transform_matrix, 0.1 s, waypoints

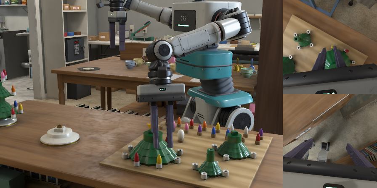R 404 -176 1032, 0 0 -100, 0 -100 0, 128. L 536 604 838, 6 25 -97, 98 -21 0, 28. Base. Camera 955 1465 1203, -37 -90 -23, -92 38 0
right matrix: 1.000 -0.001 -0.001 0.404 -0.001 -1.000 0.002 -0.176 -0.001 -0.002 -1.000 1.032; gripper: 0.128
left matrix: 0.206 0.977 0.057 0.536 0.945 -0.213 0.248 0.604 0.255 0.002 -0.967 0.838; gripper: 0.028
base: 0.000 0.000 0.000

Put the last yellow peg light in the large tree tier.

right matrix: 1.000 -0.001 0.000 0.404 -0.001 -1.000 0.001 -0.176 0.000 -0.001 -1.000 1.032
left matrix: 0.206 0.977 0.057 0.514 0.944 -0.214 0.250 0.597 0.256 0.002 -0.967 0.852
